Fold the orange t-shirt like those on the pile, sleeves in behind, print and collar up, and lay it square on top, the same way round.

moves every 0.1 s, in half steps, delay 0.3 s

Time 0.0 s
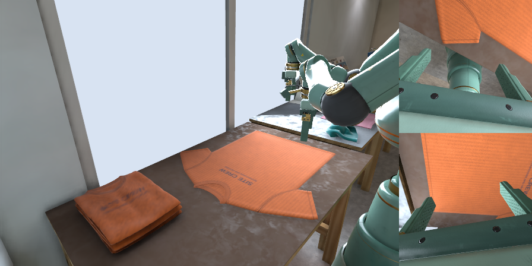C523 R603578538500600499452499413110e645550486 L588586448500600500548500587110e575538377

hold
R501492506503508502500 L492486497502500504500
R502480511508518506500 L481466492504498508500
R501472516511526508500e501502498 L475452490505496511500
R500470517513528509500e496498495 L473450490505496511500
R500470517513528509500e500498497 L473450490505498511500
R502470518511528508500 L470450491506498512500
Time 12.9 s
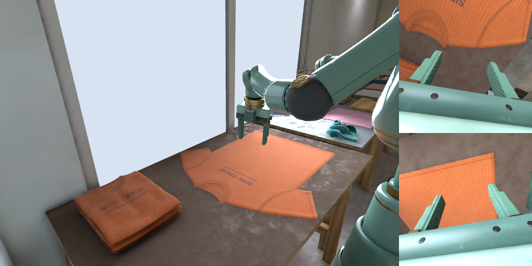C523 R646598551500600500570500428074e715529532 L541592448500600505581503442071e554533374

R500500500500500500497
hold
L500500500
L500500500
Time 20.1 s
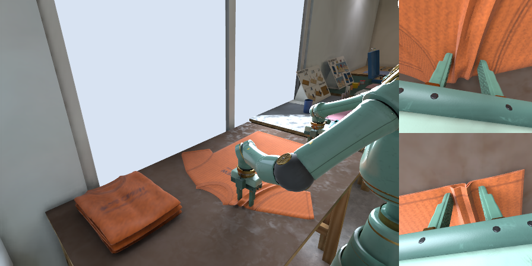C523 R646655550500600500570500428044e713577533 L537655445500600500570500428044e552579378

hold
R503508500500500500494 L500504500499500502494
hold
hold
hold
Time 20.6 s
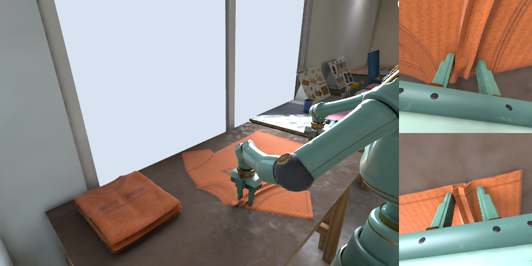C523 R646655550500600500570500428033e713577533 L537655445500600500570500428033e552579378

R500508500501500498494 L500504500500500500494
hold
hold
hold
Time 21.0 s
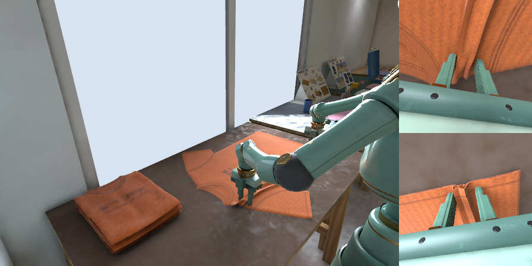C523 R646655550500600500570500428028e713577533 L537655445500600500569500428027e552579378

R503508500500500500494 L500504500498498499494
hold
L500504500500500500500
hold
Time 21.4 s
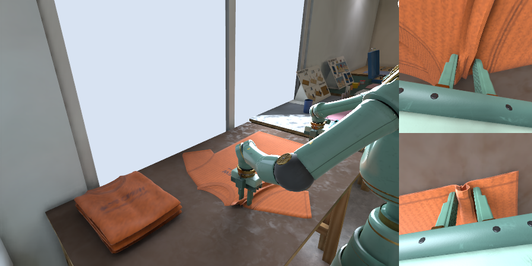C523 R646655550500600501570500428022e713577533 L537655445500600500569500428022e552579378

R503508500500500500494 L501504498500500500494
hold
hold
hold
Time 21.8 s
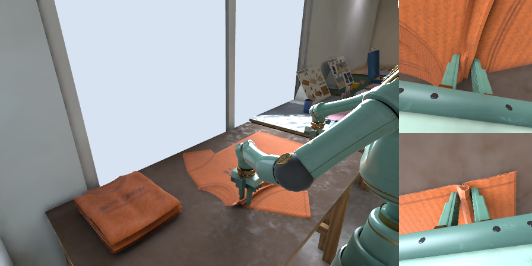C523 R646655550500600501570501428017e713577533 L537655446500600500570500428016e552579378

R503508500498502499493 L500504500500500500495
hold
R503508500500500500500
hold
R503508500500500500494 L501504498498500499494
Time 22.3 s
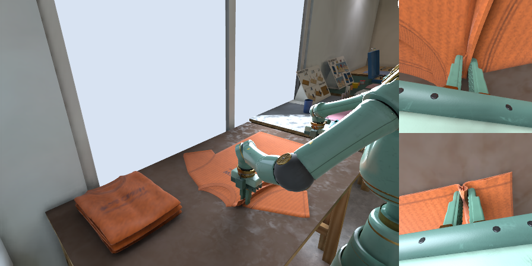C523 R646655550500600500569500428011e713577533 L537655446500600500570500428012e552579378

R503508500500500500494 L501504498498500499494
R503508500
R503508500500500497500
hold
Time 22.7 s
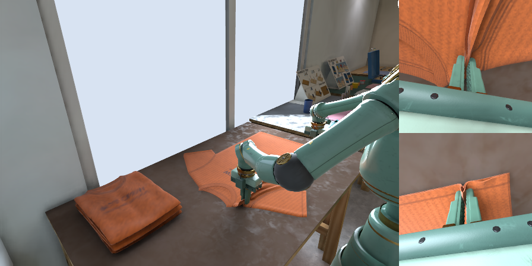C523 R646655550499600500569501428006e713577533 L537655445500600500570500428006e552579378

R503508500500500500490
R503508500500500500500
hold
hold
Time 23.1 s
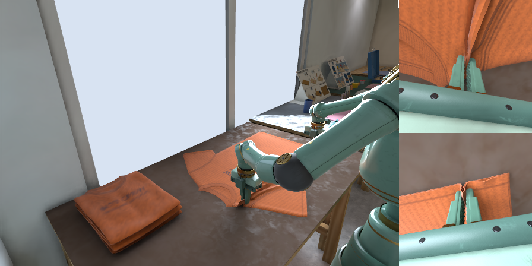C523 R646655550500600500569500428005e713577533 L537655445500600500569500428006e552579378

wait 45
R502498501 L497496500
R500488503 L497486500
R498480503 L496478502
R498474503 L496474502
R498474503 L496474502500500500490
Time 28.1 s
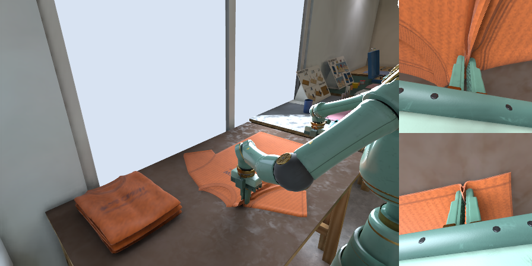C523 R646655550500600500569500428005e713577533 L537655445500600500569499428006e552579378

R498474503 L496474502
R495466506502500501500 L494466505502500501500
R492456511503500502500 L490454510503500502500
R490450510503500502500 L489448512503500502500
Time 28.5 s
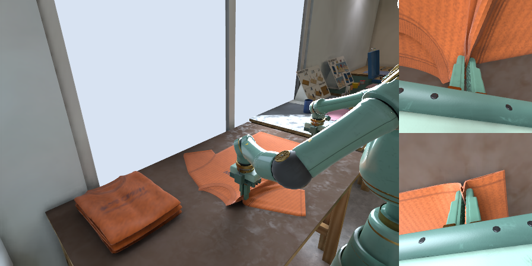C523 R646650551500600500569500428005e714575534 L536650446500600500569500428006e551576378

R489448512503500502500 L489450509502500504500
R491450513502500504500 L489450509502500504500
R489450512502500504500 L490450510503500502500
R490450510503500502500 L489448512503500502500
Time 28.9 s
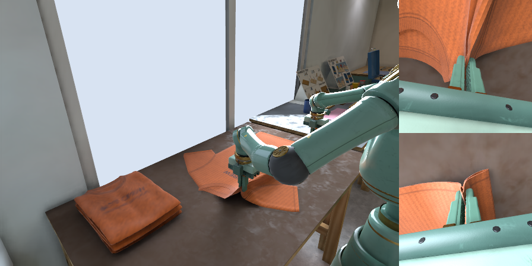C523 R644641553498600502569503428005e714571536 L534641448499600502569502428006e549573377

R490450510503500502500 L487450511505500503500
R492450511503500502500 L489450509
R490450510505500503500 L489450509502500504500
R489454512505500506500 L490454510504500505500
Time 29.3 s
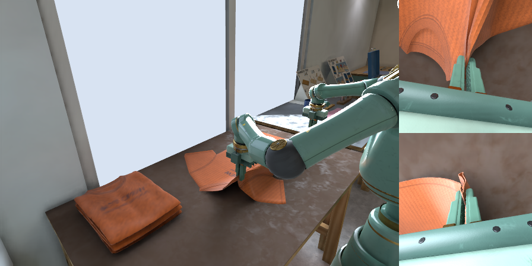C523 R641630555496600504569506428005e715567539 L532630450496600504569505428006e546569377

R490460510505500506500 L490460510505498506500
R490460510506500505500 L490460510507498507500
R490460510506500505500 L490460510508500506500
R490460510507500507500 L489460509508500506500
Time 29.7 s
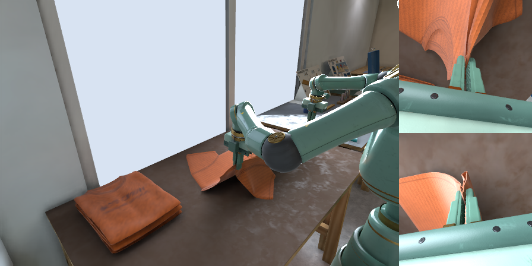C523 R639619558493599507569510429005e715562540 L529619453493600507569509428006e544564377

R491462509507500507500 L490460510505500506500
R492462511507500507500 L491462509505500506500
R490460510507500507500 L491462509507500507500
R490460510508500506500 L489460509507500507500
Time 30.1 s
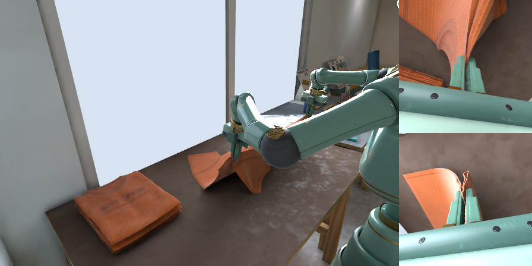C523 R637611560488599512569517429005e715559542 L527611455489599512569517430005e543561377

R491462509506502505500 L491462509505500506500
R495476506 L494476505
R499492502502500501500 L499492502502500501500
hold
